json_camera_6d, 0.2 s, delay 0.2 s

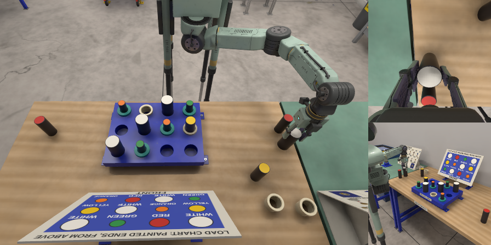R 433 49 788, -3 54 84, -100 0 -4, 49. Base. Camera 770, 3 -54 -84
{"arm": {"position": [0.433, 0.049, 0.788], "rotation": [0.023, 0.839, -0.543, -0.999, 0.005, -0.036], "gripper": 0.049}, "base": [0.000, 0.000, 0.000]}

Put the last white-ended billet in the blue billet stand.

{"arm": {"position": [0.429, 0.038, 0.768], "rotation": [0.024, 0.839, -0.543, -0.999, 0.005, -0.036], "gripper": 0.039}, "base": [0.000, 0.000, 0.000]}
